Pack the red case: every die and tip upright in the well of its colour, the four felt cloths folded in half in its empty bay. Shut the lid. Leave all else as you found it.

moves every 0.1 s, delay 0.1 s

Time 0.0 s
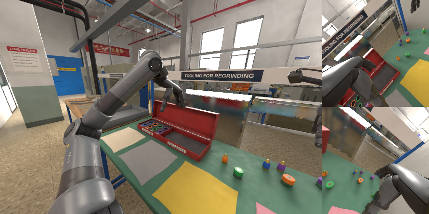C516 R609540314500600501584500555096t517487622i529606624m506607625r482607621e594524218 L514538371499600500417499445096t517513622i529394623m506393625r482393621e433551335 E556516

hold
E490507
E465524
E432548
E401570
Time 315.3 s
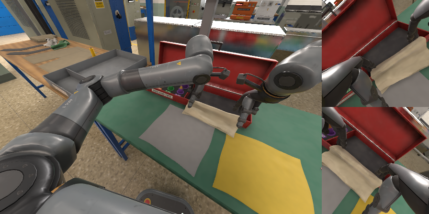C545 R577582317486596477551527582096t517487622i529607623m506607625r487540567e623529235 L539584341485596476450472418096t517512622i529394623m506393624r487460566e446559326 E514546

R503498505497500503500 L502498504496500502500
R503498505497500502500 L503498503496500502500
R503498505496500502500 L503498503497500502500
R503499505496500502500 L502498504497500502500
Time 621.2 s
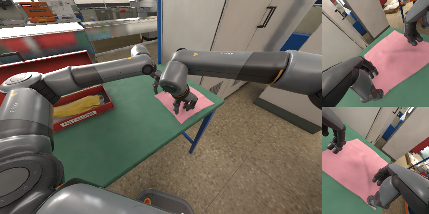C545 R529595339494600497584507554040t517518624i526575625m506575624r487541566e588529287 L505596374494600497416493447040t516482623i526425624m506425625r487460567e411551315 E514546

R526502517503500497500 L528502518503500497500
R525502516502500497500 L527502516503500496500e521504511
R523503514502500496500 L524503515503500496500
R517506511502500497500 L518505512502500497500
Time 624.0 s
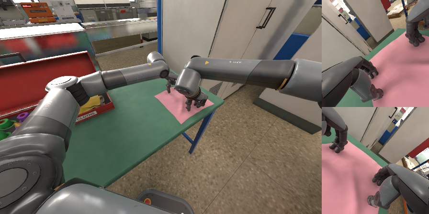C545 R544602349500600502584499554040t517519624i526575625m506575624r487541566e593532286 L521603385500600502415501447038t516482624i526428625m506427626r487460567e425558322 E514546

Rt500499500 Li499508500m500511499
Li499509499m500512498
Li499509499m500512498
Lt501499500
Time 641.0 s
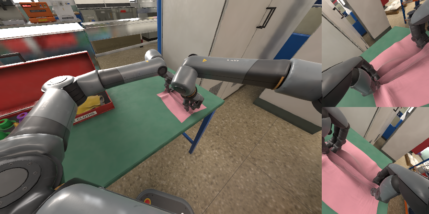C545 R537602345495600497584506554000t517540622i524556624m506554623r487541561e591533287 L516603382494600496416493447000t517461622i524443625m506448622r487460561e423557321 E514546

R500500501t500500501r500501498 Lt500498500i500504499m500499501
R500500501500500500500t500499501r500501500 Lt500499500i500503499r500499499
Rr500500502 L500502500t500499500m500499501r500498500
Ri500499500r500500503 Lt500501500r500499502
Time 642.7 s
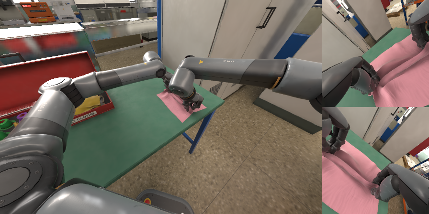C545 R537602345499600500584501554000t517541622i524554624m506552623r487541562e589532287 L515604382500600499416499446000t517452619i524447624m506454621r487460561e420559319 E514546

R500500499501500499500 L500501500501500499500t505475485
R500500500i498480491m500484491r500501497 Li498519491m500511494r500499497
L500501500t505474485
Rt505534481r500501498
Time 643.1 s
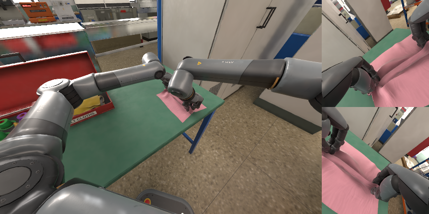C545 R537602345500600500584500554000t517541622i524554624m506551623r487541558e589532288 L516604382501600500416500447000t517452620i524447624m506454621r487459558e419559319 E514546

Rr500501499 Li498519491r500499499
Rr500501499 Lm500511493
Li498520491r500499499
R500500500 L500500500t504478487i499516492m500508495r500499500
R500499500 L500498500t502497498i500501498m500493501r500501504
R500498500 L501496500t500520503i501484501m500477503r500500507
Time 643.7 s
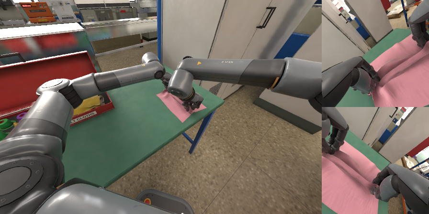C545 R537602345500600500584500554000t517541622i524554625m506551623r486543557e589532287 L515603382500600500416500446000t517452620i524444624m506451621r487458559e419559319 E514546

R500496500 L501493500t500530504i502482501m500472504r500502509
R500494500 L500491500i502483500m500477503
R500493500 L499490500t499518502m500489501
R500493500 L499490500t499510500
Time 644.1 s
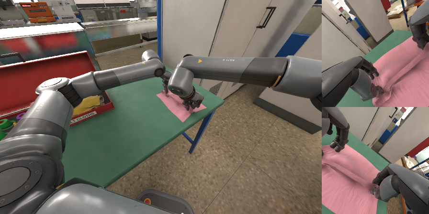C545 R537599345500600500584500554000t517541622i524554625m506551623r486543557e589531287 L515600382501600500416500446039t517481624i526426624m506426625r487460566e419558319 E514546

R500492500 L500491500t500503500
R500491500 L500492500t500499500
R500490500 L500493500
R500489500 L500494500
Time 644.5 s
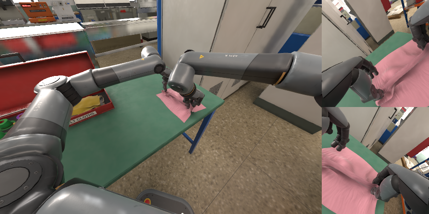C545 R537595345500600500584500554000t517541622i524554625m506551623r486543557e589529286 L515596382500600500416500446040t517482624i526425624m506425625r487460566e420556319 E514546

R500489499 L500496500
R500489499 L500497501
R500490500 L500497501
R500490500 L500498500
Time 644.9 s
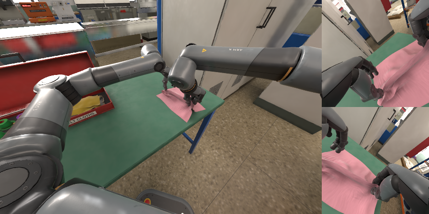C545 R537591345500600500584500554000t517541622i524554625m506551623r486543557e590527285 L515595382500600500416500446040t517482624i526425624m506425625r487460566e420556320 E514546

R500490500500500499500
R500491500
R500493500 L499500500
R500495500
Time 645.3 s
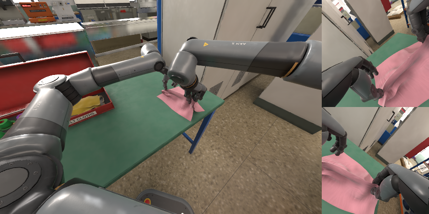C545 R537587345501600500584499554000t517541622i524554625m506551623r486543557e589525285 L515595382500600500416500446040t517482624i526425624m506425625r487460566e420556320 E514546

hold
hold
hold
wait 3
L500499500500500499500
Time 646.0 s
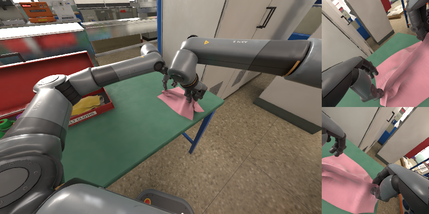C545 R537587345501600500584499554000t517541622i524554625m506551623r486543557e589525285 L515595382500600500416500446040t517482624i526425624m506425625r487460566e420556319 E514546

L499499499499499499500
L498499498498499499500
L498498497498499499500
L497497497497499499500
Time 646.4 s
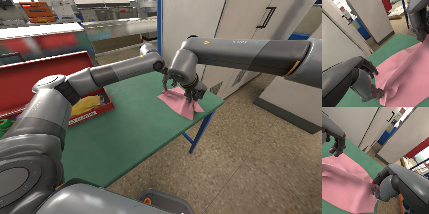C545 R537587345501600500584499554000t517541622i524554625m506551623r486543557e589525285 L515595382502600498416500445040t517482624i526425624m506425625r487460566e419556319 E514546

L497497496496498498500
L497498497496498498500
L497499496497498498500
L497499497497498499500
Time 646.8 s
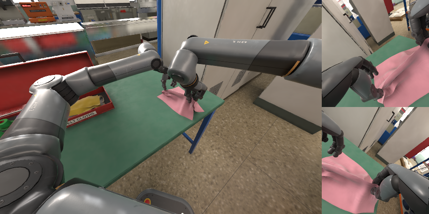C545 R537587345501600500584499554000t517541622i524554625m506551623r486543557e589525285 L513594380505600493418500443040t517482624i526425624m506425625r487460566e417556318 E514546

L498500496496499499500
L499501496496500498500
L499503497496500498500
L499503497496500498500
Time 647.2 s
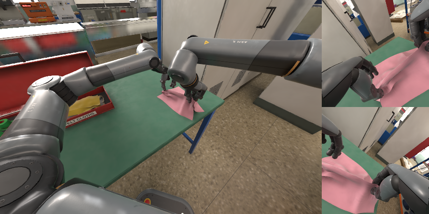C545 R537587345501600500584499554000t517541622i524554625m506551623r486543557e589525285 L513594378507599487418498442040t517482624i526425624m506425625r487460566e416556318 E514546

L500504498496500498500
L500505498497500498500
L500505498498500499500e500500500
L501505498498500499500e500500500
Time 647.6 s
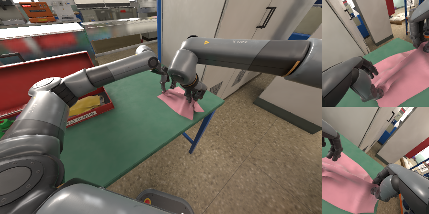C545 R537587345501600500584499554000t517541622i524554625m506551623r486543557e589525285 L513596377509598482418497443040t517482624i526425624m506425625r487460566e416557318 E514546

L501505498498500499500
L501506498
L500505499499500499500
L500504499
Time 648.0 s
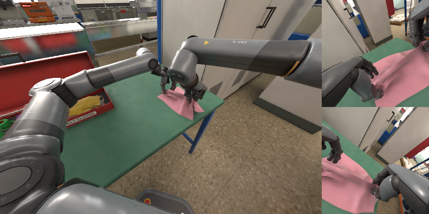C545 R537587345501600500584499554000t517541622i524554625m506551623r486543557e589525285 L513599376511597480418497443040t517482624i526425624m506425625r487460566e416558318 E514546

L500502500
hold
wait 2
Lt500494500i500504500m500505500
L500500500
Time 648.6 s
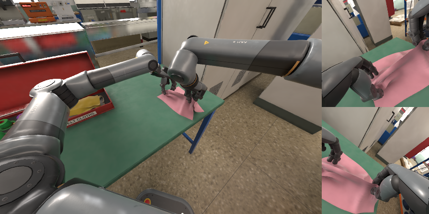C545 R537587345501600500584499554000t517541622i524554625m506551623r486543557e589525285 L513599377511597480418497443040t517481624i526425624m506425625r487460566e416558318 E514546

Lt500494500i500504501m500505500
Lt500495500i500504501m500505500
Lt500495500i500505500m500505500
Lt500495500i499507500m500505500
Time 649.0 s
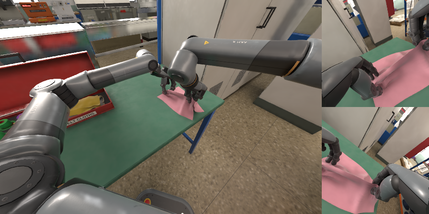C545 R537587345501600500584499554000t517541622i524554625m506551623r486543557e589525285 L513599377511597480418497443025t517473624i525431625m506433625r487460566e416558318 E514546

Lt500495500i499507500m500505500
Lt500495500i499506500m500505500
Lt500495500i499507500m500505500
Lt500495500i499507500m500505500
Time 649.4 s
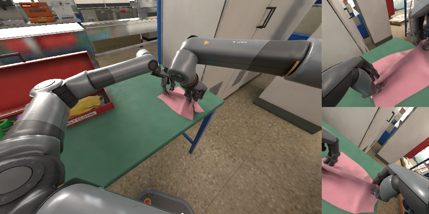C545 R537587345501600500584499554000t517541622i524554625m506551623r486543557e589525285 L513599377511597480418497443012t517467624i525439625m506439625r487460566e416558318 E514546

Lt500494500i499507500m500505500
Lt500494500i499508500m500506500
Lt500494500i499508499m500506500
Lt500493499i499507498m500506499
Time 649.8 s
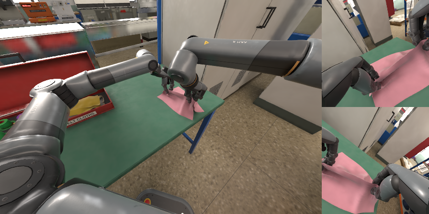C545 R537587345501600500584499554000t517541622i524554625m506551623r486543557e589525285 L513599377511597480418497443001t517463624i524446626m506444625r487460566e416558318 E514546

Lt500492499m500506499
Lt500496499i500503499m500506499
Lt501491497i500505498m500503498
Lt503475490i499513495m500510494r500500498
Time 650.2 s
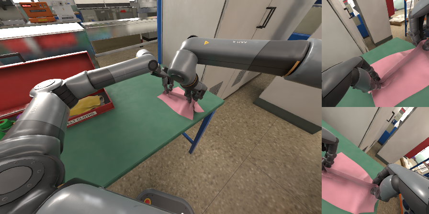C545 R537587345501600500584499554000t517541622i524554625m506551623r486543557e589525285 L513599377511597480418497443000t516463625i524448625m506448625r487460566e416558318 E514546

Lt506461482i498520492m500516490r500500497
Lt507456476i498524489m500519488
Lr500500497
L499501499i498523489m500519488r500500497
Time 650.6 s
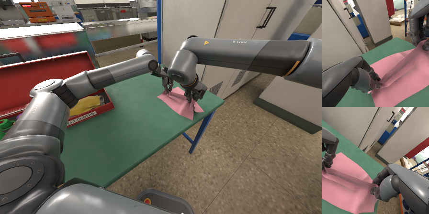C545 R537587345501600500584499554000t517541622i524554625m506551623r486543557e589525285 L513599376511597480418497443000t514461624i524450625m506449624r487460563e416558318 E514546

hold
Lr500500497
hold
Lr500499497
L499501500
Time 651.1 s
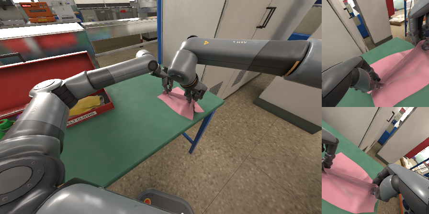C545 R537587345501600500584499554000t517541622i524554625m506551623r486543557e589525285 L513599376511597480418497443000t514461624i524450625m506449624r487459558e416559318 E514546

Lr500499498
Lr500499499
Lr500499499
Lr500499499
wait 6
R501500500500499500500 L500499500
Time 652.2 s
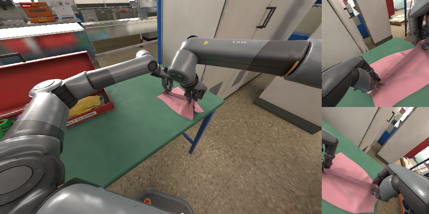C545 R537587345501600500584499554000t517541622i524554625m506551623r486543557e589525285 L513600376511597480418497443000t514461624i524450625m506449624r486457556e416559317 E514546

R500500500500498501500 L500497500
R500500500500498501500 L500495500500501500500
R501499499500497500500 L500494499500502500500
R501499499500496500500 L500493499501502501500
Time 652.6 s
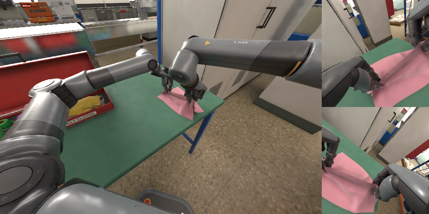C545 R537587345500600500582500557000t517541622i524554625m506551623r486543557e590525284 L513598376511597480417497444000t514461624i524450625m506449624r486457556e416558318 E514546

R500499499500496501500 L500492500502502501500
R500500499499496501500 L500490500502502501500
R501500500499495501500 L500490500502502501500
R501500500500495501500 L500489500502502502500
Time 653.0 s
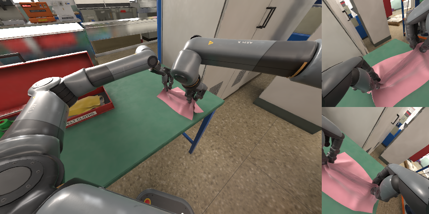C545 R537587345499600499578501562000t517541622i524554625m506551623r486543557e592525283 L513594376509598482416497446000t514461624i524450625m506449624r486457556e416557318 E514546

R501499499500496500500 L500488500503502502500
R501498499499496500500 L500487500503502502500
R500497499499496501500 L499488500503502502500
R500497500500496501500 L500487500503502502500
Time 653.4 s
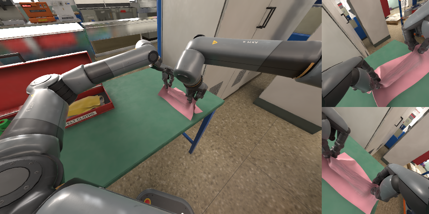C545 R537586345498600498574502567000t517541622i524554625m506551623r486543557e594525282 L512589376505599487414497448000t514461624i524450625m506449624r486457556e417554318 E514546

R500496500500497500500 L500486500503501502500
R501494500500497500500 L500486499503501502500
R500493499 L500487499503501502500
R500492499e501500499 L500487500e500491500
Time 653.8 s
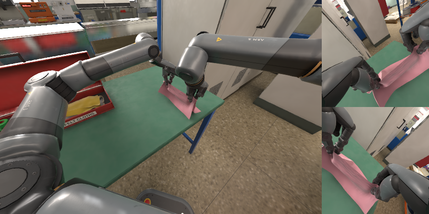C545 R537584345498600499572502570000t517541622i524554625m506551623r486543557e595524281 L512583376502600491414497450000t514461624i524450625m506449624r486457556e417552319 E514546

R500490500e500496498 L500486500502500501500
R500489500 L500487500502500501500
R500488499 L500487499502500501500
R500488500 L500488499
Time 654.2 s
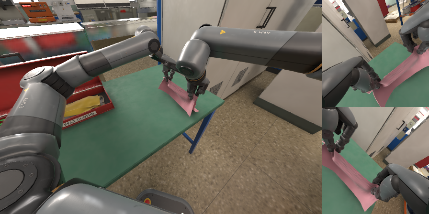C545 R537579345498600499572502570000t517541622i524554625m506551623r486543557e595522280 L512577376501600493414497449000t514461624i524450625m506449624r486457556e418548319 E514546

R501489500 L500488500
R500489500 L500489500
R500490499 L500490500
R500491499 L500490500
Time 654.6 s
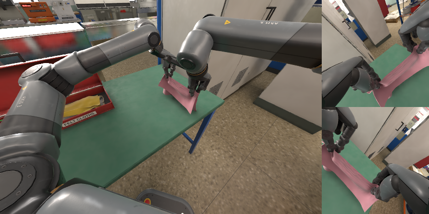C545 R537575345498600498572502570000t517541622i524554625m506551623r486543557e595521279 L512573376501600493414497449000t514461624i524450625m506449624r486457556e418547319 E514546

R500492500 L500491500
R500492500 L500492500
R500494500 L500494500
R500495500 L500495500
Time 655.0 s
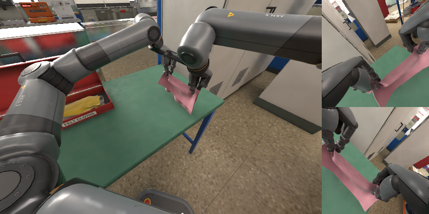C545 R537572345498600499572502570000t517541622i524554625m506551623r486543557e594520279 L512570376501600493414497449000t514461624i524450625m506449624r486457556e419545319 E514546

R500497500 L500497500
R500498499 L500498500
R500499499
hold
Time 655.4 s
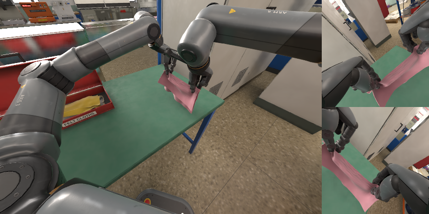C545 R537571345498600499572502570000t517541622i524554625m506551623r486543557e594519279 L512569376501600493414497449000t514461624i524450625m506449624r486457556e419545319 E514546

hold
hold
hold
hold
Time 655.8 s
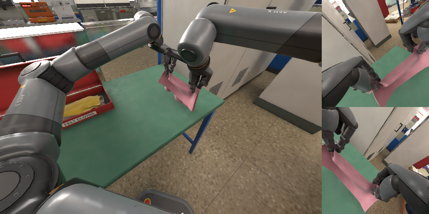C545 R537571345498600498572502570000t517541622i524554625m506551623r486543557e594519279 L512569376501600493414497449000t514461624i524450625m506449624r486457556e419545319 E514546

hold
hold
hold
hold
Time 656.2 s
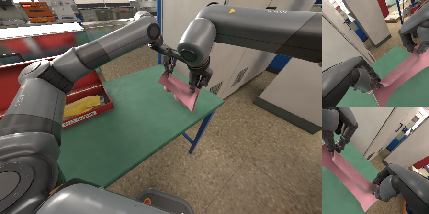C545 R537571345498600498572502570000t517541622i524554625m506551623r486543557e594519279 L512569376501600493414497449000t514461624i524450625m506449624r486457556e419545319 E514546

hold
hold
hold
hold
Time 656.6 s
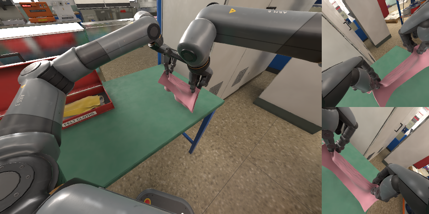C545 R537571345498600498572502570000t517541622i524554625m506551623r486543557e594519279 L512569376501600493414497449000t514461624i524450625m506449624r486457556e419545319 E514546

hold
hold
hold
hold
R500499500 L500499499500501499500
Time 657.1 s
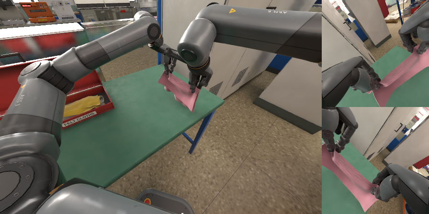C545 R537571345498600498572502570000t517541622i524554625m506551623r486543557e594519279 L512569376501600493414497449000t514461624i524450625m506449624r486457556e419545319 E514546

R501498499500500499500 L500498499
R501497498 L500497499
R501497498 L500496498
R501497498 L501496497
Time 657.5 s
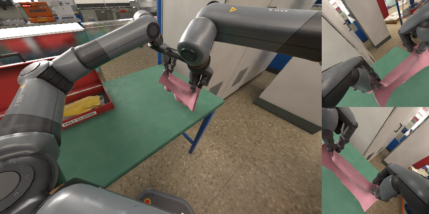C545 R537570344499600498572502570000t517541622i524554625m506551623r486543557e594519279 L512568376502600493413498450000t514461624i524450625m506449624r486457556e419545319 E514546

R501496497500499500500 L500496497501499500500
R502495498500498500500 L500496496501498501500
R503495499500495501500 L498495495500495501500
R505495500499492501500 L497495494499493501500
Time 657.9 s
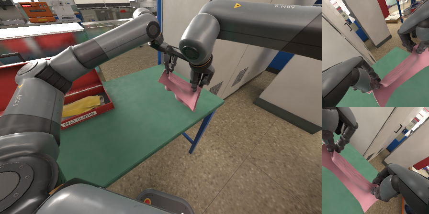C545 R538568344498600498569502572000t517541622i524554625m506551623r486543557e596518277 L512566374501600494415498447000t514461624i524450625m506449624r486457556e418544318 E514546

R506495501499490501500 L497496492499491501500
R506495503499488501500 L496496491499489501500
R507495503499487501500 L495496490499488502500
R507495504498486501500 L496497488499487502500
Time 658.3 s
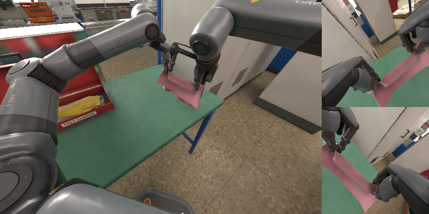C545 R541566345498600496554505584000t517541622i524554624m506551623r486543557e601519273 L510565370500600493426495433000t514461624i524450625m506449624r486457556e415542317 E514546

R507496504498485501500 L496497487499486502500
R506496505498484501500 L496497488498486501500e494491495
R506496505499484501500 L497497488498486501500
R505496505499486501500 L497497488498487502500
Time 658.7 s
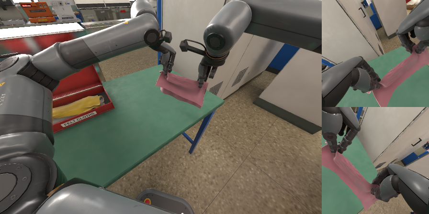C545 R544564347498600493533507594000t516541622i524554624m506551623r486543557e605522270 L509564365500600491442492419000t514461624i524450625m506449624r486457556e413539315 E514546

R504496503498487501500 L499498488499489502500
R503496503498489500500 L499497489499490501500
R503497501499491500500 L499497490499492501500
R502496499500493500500 L500497491499494501500
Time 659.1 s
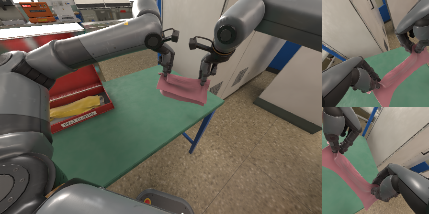C545 R545563348499600491518510598000t516541622i524554624m506551623r486543557e607523269 L508562360500599489454490412000t514461624i524451625m506449624r486457556e413537314 E514546

R502497498 L501498493
R501498497 L501498495500499500500
R500499497 L500498497
R500498497 L500498498
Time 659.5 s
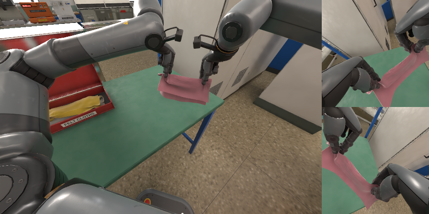C545 R546562347499600491516509598000t516541622i524554624m506551623r486543557e608523268 L508562358500599489456490411000t515460624i524450625m506449624r486457556e413537314 E514546

hold
R501499499 L501499499
hold
hold
